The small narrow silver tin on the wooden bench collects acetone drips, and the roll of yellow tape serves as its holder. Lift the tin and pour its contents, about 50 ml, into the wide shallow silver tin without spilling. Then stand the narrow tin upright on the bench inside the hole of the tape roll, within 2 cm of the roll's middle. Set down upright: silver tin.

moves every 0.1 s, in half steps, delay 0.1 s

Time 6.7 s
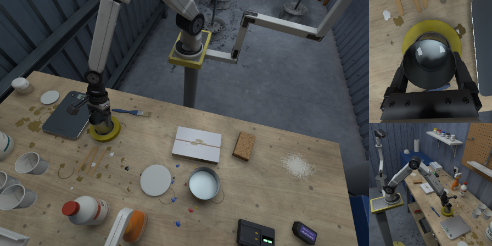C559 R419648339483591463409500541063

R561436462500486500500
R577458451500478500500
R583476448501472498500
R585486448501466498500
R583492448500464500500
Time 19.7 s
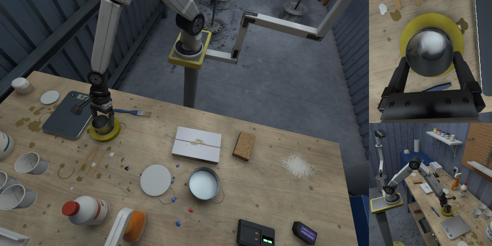C559 R421651341483591463409500541068

R509422519
R508422517
R505438513
R505458509
R503480503
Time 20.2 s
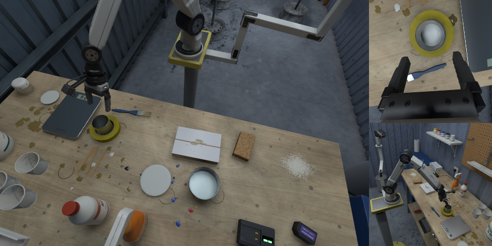C559 R423632346483591463409500541068

hold
R500500500
hold
hold
hold
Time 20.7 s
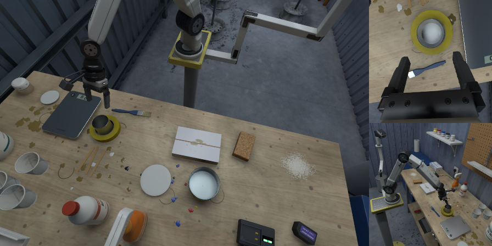C559 R423629346483591463409500541068

hold
hold
hold
hold
hold
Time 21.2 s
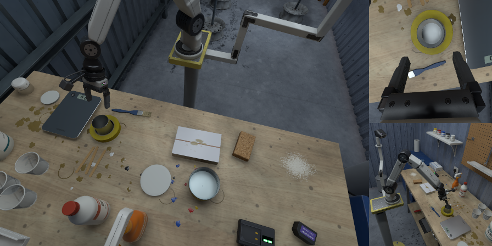C559 R423629346483591463409500541068

hold
hold
hold
hold
hold
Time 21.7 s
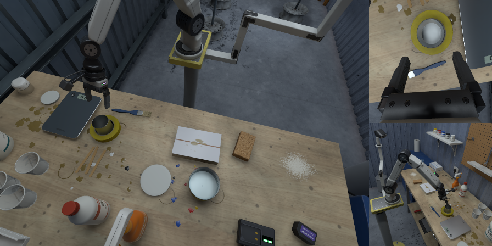C559 R423629346483591463409500541068

hold
